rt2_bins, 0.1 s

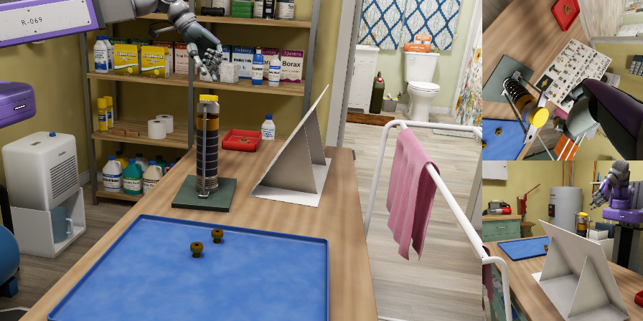R 608 263 330, 42 -66 -62, 48 74 -46, 7, tips 16 34 121, 15 76 123, 7 37 86, -9 31 78, -18 32 70. Base. Camera 908 -838 503, -17 92 -34, 98 19 5

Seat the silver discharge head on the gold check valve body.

0 129 125 128 137 128 118 240 128 128 128 128 128 128 128 128 128 128 128 128 128 128 128 128 128 128
